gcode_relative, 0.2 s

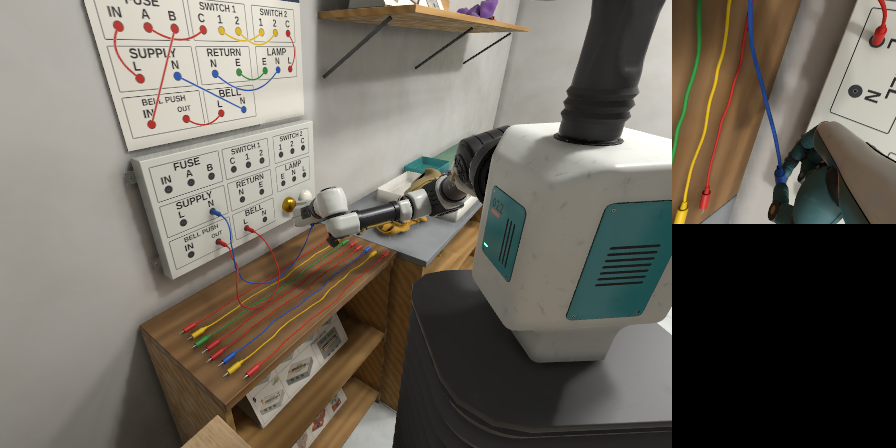R 358 -578 909, -20 -83 -52, 97 -9 -23, 2, tips 18 33 108, 19 55 109, 7 44 66, -10 41 59, -21 41 53. Base. Camera 320 383 1404, -4 -88 -47, -100 4 0

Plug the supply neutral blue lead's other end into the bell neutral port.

G91 G1 X12.2 Y26.3 Z13.9 A-0.2 B6.8 C9.6 S0.0
M100 (middle) 0.0 0.2 -1.0
